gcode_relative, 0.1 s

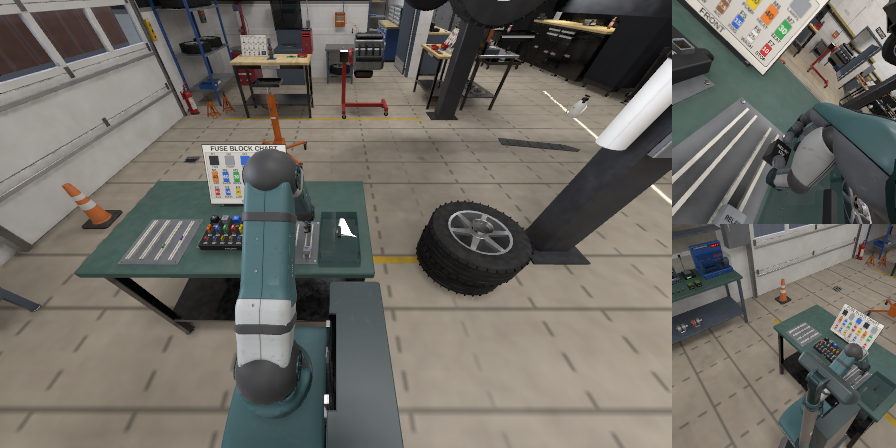R 66 -579 87, 0 0 -100, -1 -100 0, 13, tips 17 27 107, 17 65 109, 6 44 68. Base. Head -90 47. Camera -60 94 817, 0 -69 -73, -100 0 0

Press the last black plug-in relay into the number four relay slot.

G91 G1 X0.5 Y-18.9 Z6.9 A0.0 B0.0 C0.0 S0.0
